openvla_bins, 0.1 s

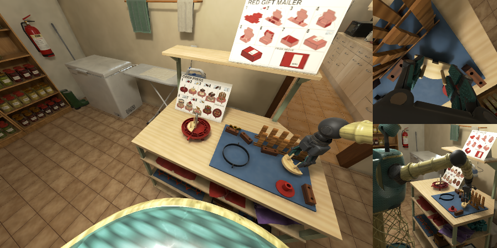R 590 182 678, 0 72 69, 10 69 -72, 60. Base. Camera 711, 0 -72 -69

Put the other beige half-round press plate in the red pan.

117 119 128 128 118 119 114 128 128 128
